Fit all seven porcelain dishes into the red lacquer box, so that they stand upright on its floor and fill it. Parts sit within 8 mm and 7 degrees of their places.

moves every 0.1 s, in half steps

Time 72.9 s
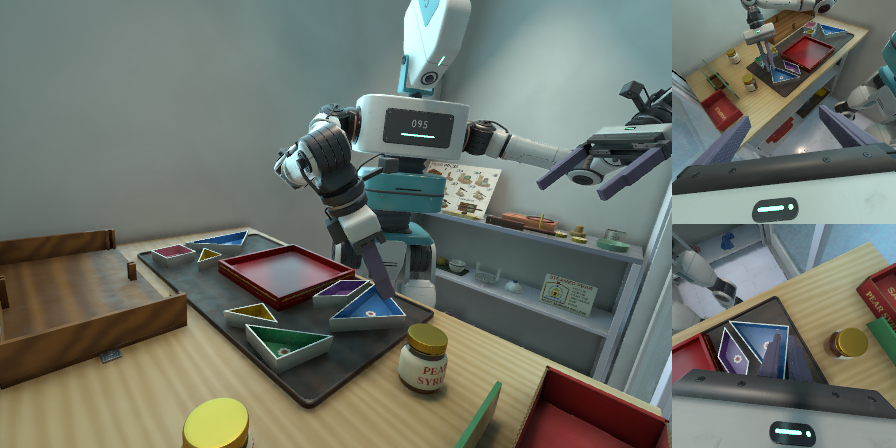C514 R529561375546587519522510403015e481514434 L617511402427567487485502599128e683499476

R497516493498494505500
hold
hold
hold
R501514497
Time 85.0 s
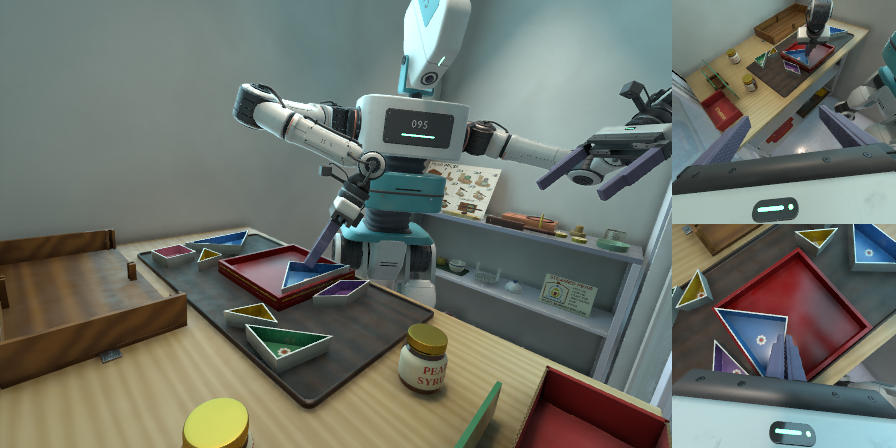C514 R491570420454588490496509599002e453483440 L617511402427567487485502599128e683500476

hold
R500500500
hold
hold
R500502500500500500513
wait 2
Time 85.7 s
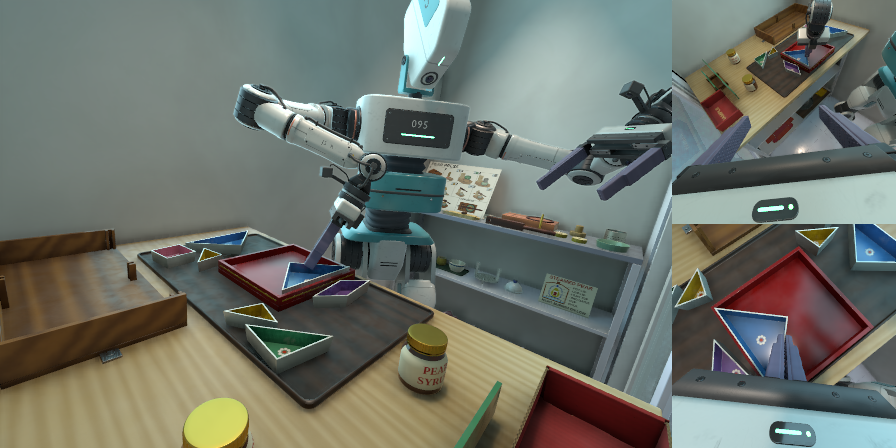C514 R492570420454588490495509599002e454484440 L617511402427567487485502599128e683500476

hold
hold
hold
R500486500
R500466500
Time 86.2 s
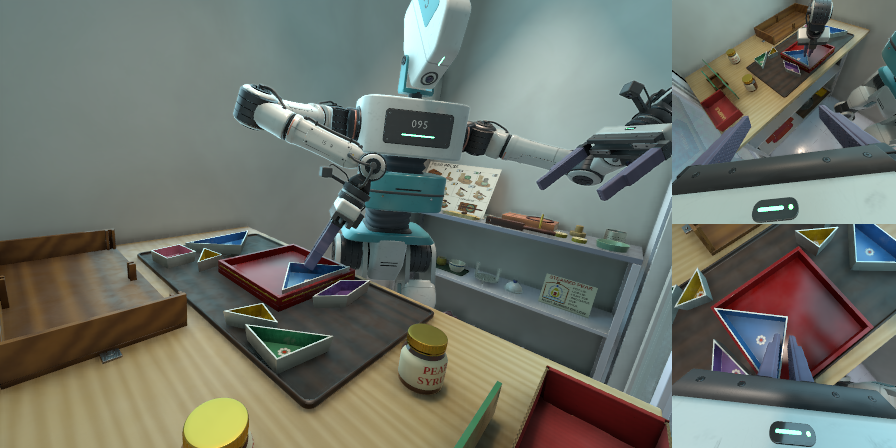C514 R492569420454588489495509599015e453483440 L617511402427567487485502599128e683500476

R491454482500496504500e501472502
R477456453501488513500e507468497
R465470430500480522500
R459490422497476525500
R459502415494476526500
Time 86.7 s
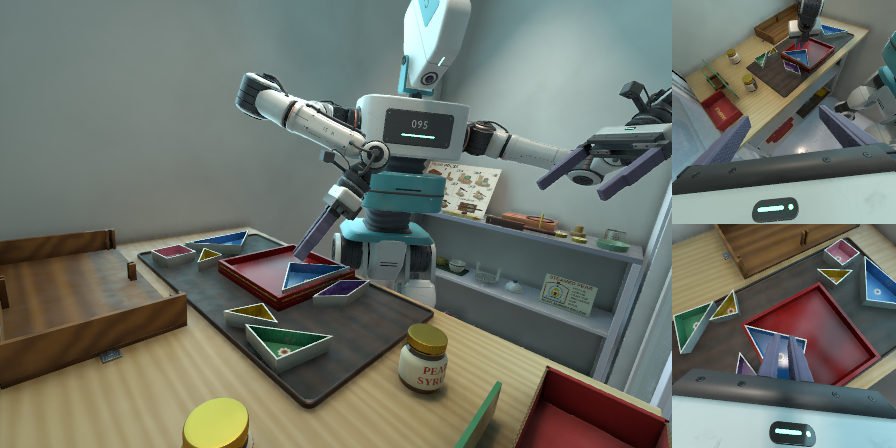C514 R485560406444581482481509598015e456478439 L617511402427567487485502599128e683500476

R456504414494476526500
R456506414493474525500
R458506413490474523500e514500492
R460506417488474524500e514500492
R461504421488476522500e507508495
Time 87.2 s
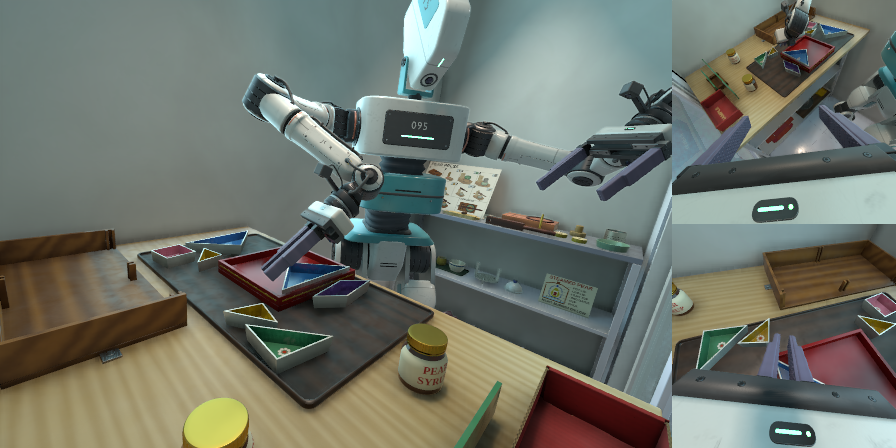C514 R473562383433564462457508590015e461479436 L617511402427567487485502599128e683500476

R468504433490480517500e499524498
R476504452492486512500e494528500
R486504471494490507500e495514504
hold
R499500498
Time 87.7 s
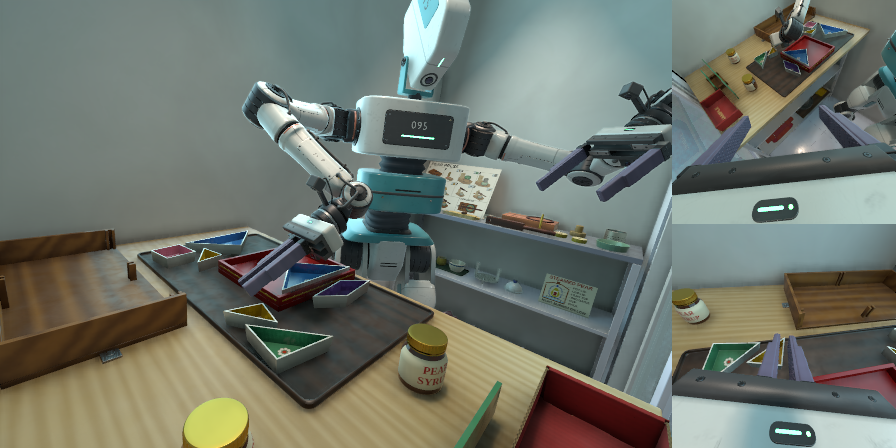C514 R468563371432555451446508584015e460483436 L617512402427567487485502599128e683500476

hold
hold
hold
hold
R503502501
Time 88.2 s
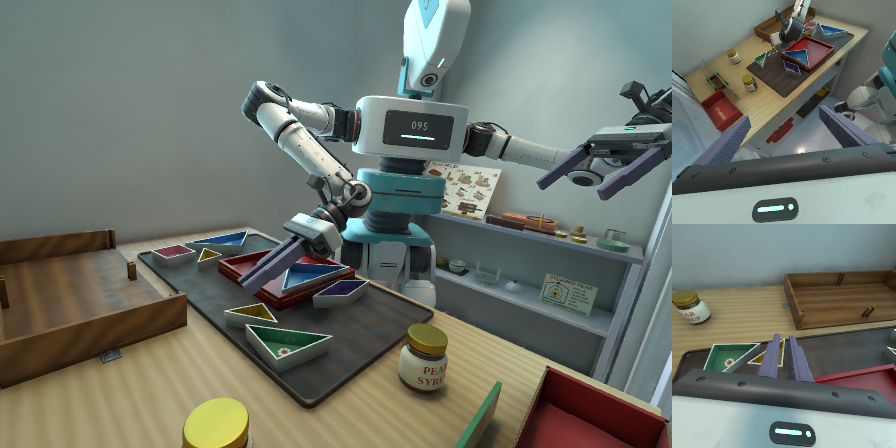C514 R468562371432555451446509584015e460483436 L617511402427567487485502599128e683500476

hold
hold
hold
R500514500e497518499
R497526499e498534501
R496532500e504534498
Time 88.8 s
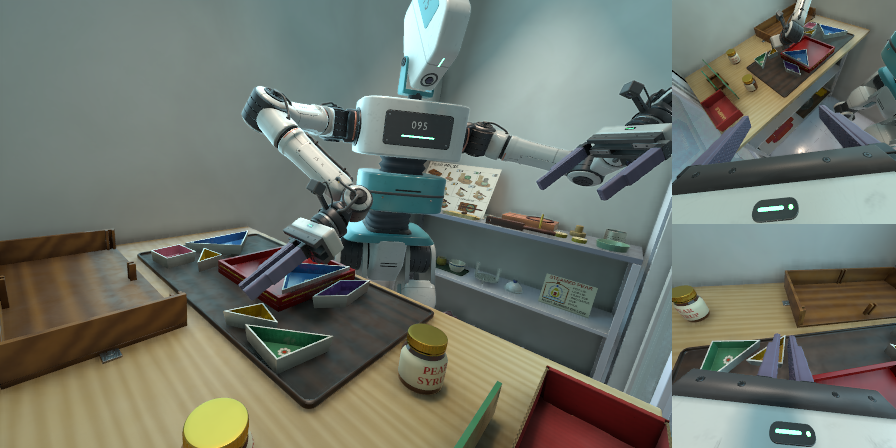C514 R468565371432555451446509584015e460487436 L617511402427567487485502599128e683500476

R500532500
R503528501
R500522500
R500512500
hold
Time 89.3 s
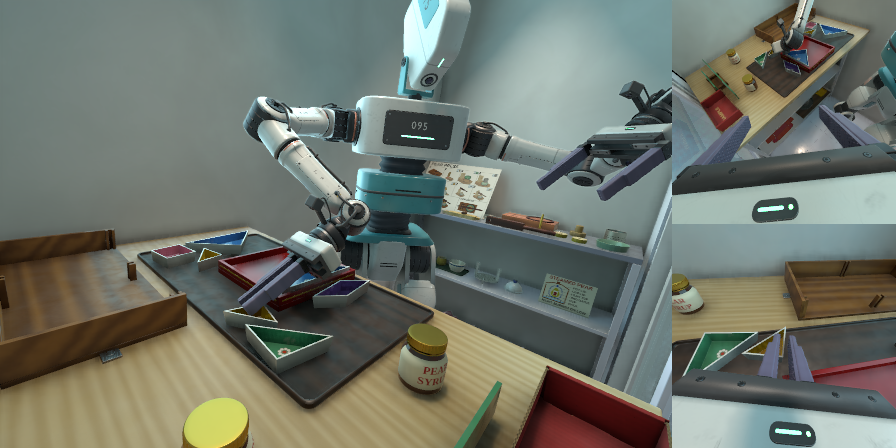C514 R468572371432554451446509584015e461491436 L617511402427567487485502599128e683500476

hold
R500500500501500502485
hold
hold
hold
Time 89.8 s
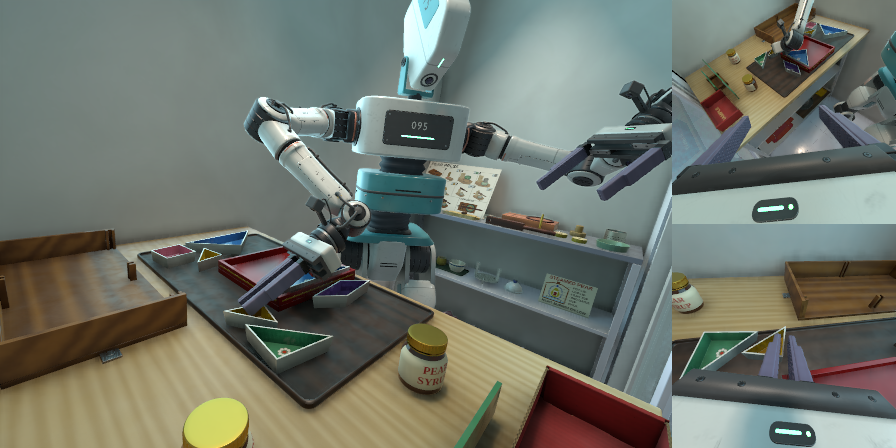C514 R468572371432554451446508584003e462491435 L617511402427567487485502599128e683500476

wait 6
R497498499
hold
R500498500
hold
hold
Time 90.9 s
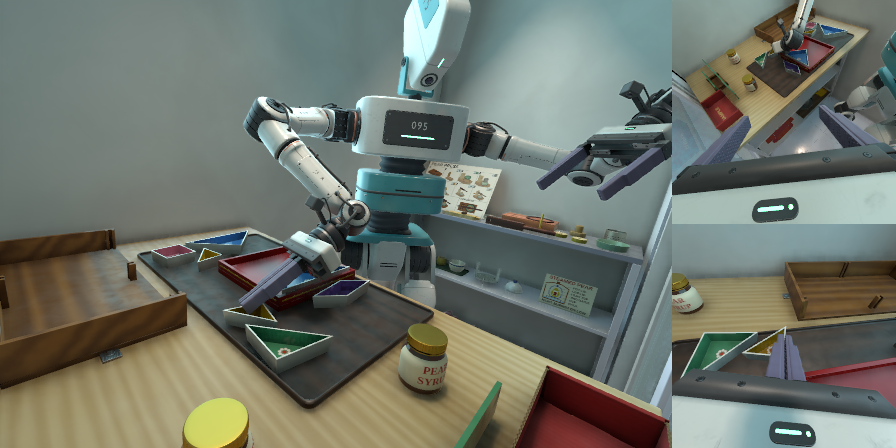C514 R468572371432554451446508584001e461491436 L617511402427567487485502599128e683500476

R500482500
R500460500
R500442506500502500500
R501432517500506500500
R504446546500516500500
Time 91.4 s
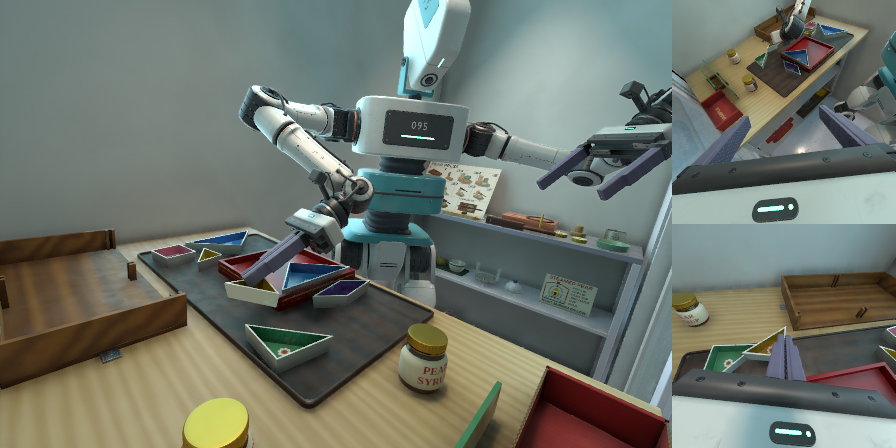C514 R468558374430554453449509586001e458485437 L617511402427567487485502599128e683500476

R507470579500526500500e502490499
R507492597498530501500e509504496
R507506601500532500500e511514491
R508514603501534502500e519504488 Le500502500
R509514600501534502500e530486483 Le499500498
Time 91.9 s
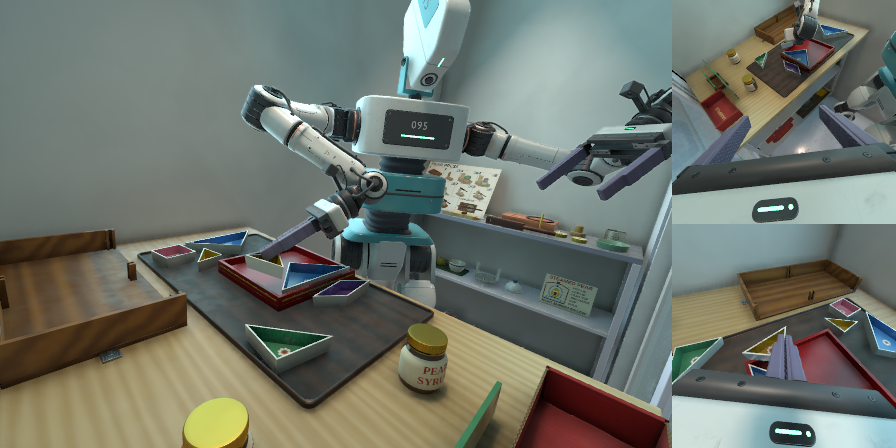C514 R469558401420554474475509596001e460485436 L616511402427567487485502599128e683500476

R507512597500532500500e533480485
R506510588500528500500e525482488 Le500500500
R505508569501522502500e520488490
R502506547502516499500e515494494
R501506523502510499500
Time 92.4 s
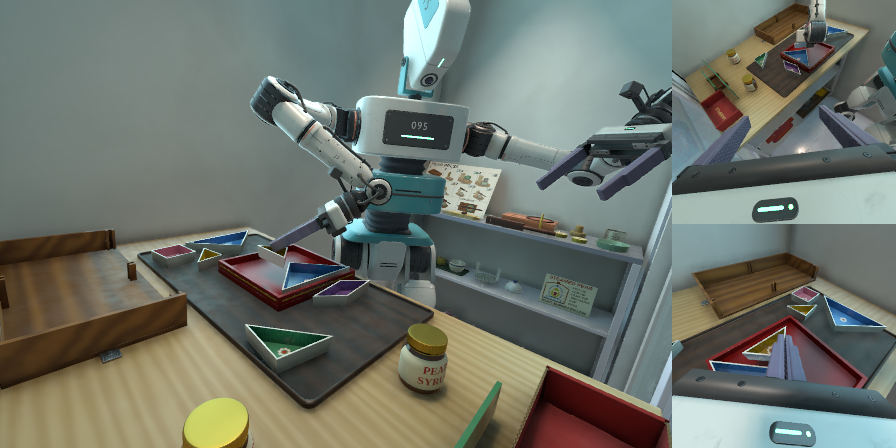C514 R470560419416554490494509599001e465481433 L616511402427567487485502599128e682500476

hold
R501500502
hold
hold
R501506497
R501514497
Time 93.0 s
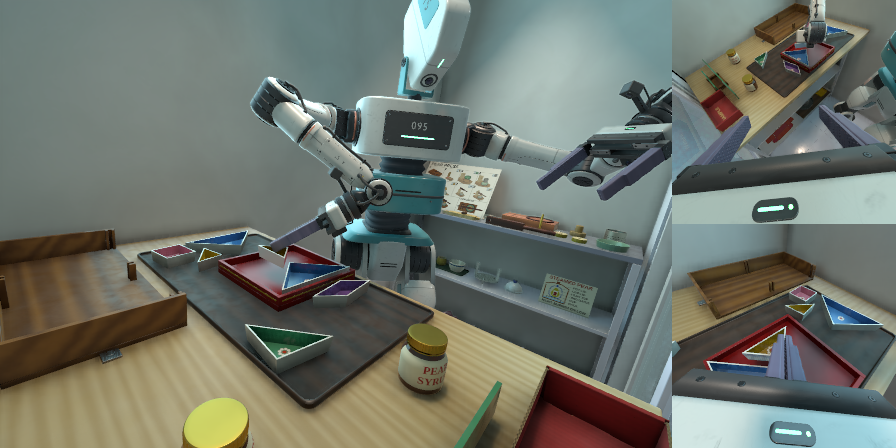C514 R471561419416554492496508600001e466481433 L617511402427567487485502599128e682500476

R501522497
R502526499
R501528502
R501526502
R501520502
